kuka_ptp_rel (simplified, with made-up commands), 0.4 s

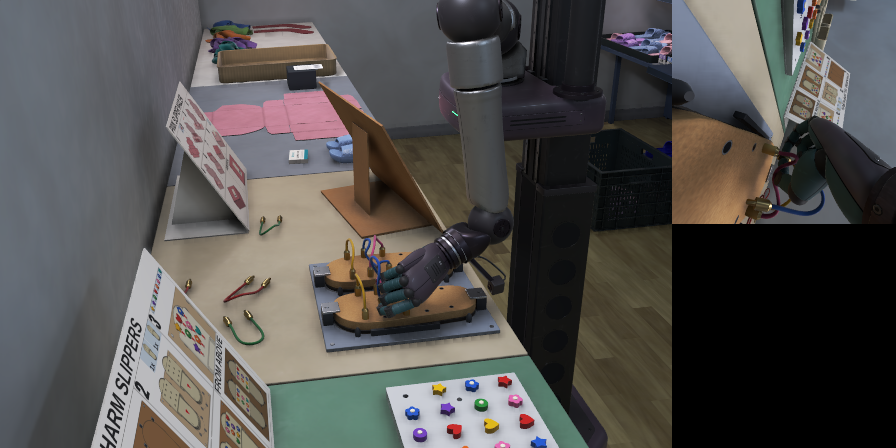R joints -65 77 8 101 54 -71 -78, 366 370 56, 78 -37 -50, 43 90 -1, 0, tips 17 36 106, 19 57 108, 6 46 63, -10 43 55, -22 42 50. Torso joints 826. Base. Camera 547 1405 689, -10 -90 -42, -99 13 -4

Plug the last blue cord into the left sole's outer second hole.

PTP_REL {A1 -1.22, A2 2.13, A3 -0.37, A4 -2.22, A5 1.24, A6 -1.68, A7 -1.62}
GRIP(0.3)
SET_thumb({thumb_x 0.9, thumb_y 4.2, thumb_z -2.7})
SET_index({index_x 0.9, index_y -4.0, index_z -3.5})
